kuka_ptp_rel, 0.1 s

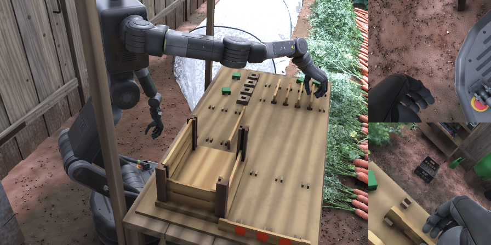R joints 83 35 -93 45 60 -57 59, 684 -405 915, 0 0 -100, 81 -58 -1, 16, tips 15 31 124, 21 62 125, 4 62 125, -13 63 122, -28 65 109. L joints 23 20 -97 35 65 -25 30, 171 251 410, -65 5 -76, -76 8 65, 42, tips 15 -18 125, 21 -75 125, 4 -75 125, -12 -76 122, -27 -78 109. Torso joints 324. Base. Camera -329 -1367 1672, 33 75 -57, 91 -41 -1

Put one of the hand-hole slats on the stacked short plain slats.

R: PTP_REL {A1 -0.43, A2 -0.18, A3 0.06, A4 -0.40, A5 -0.13, A6 0.42, A7 0.03}
R: GRIP(12.7)
R: SET_thumb({thumb_x 0.0, thumb_y -2.8, thumb_z 1.0})
L: GRIP(41.5)
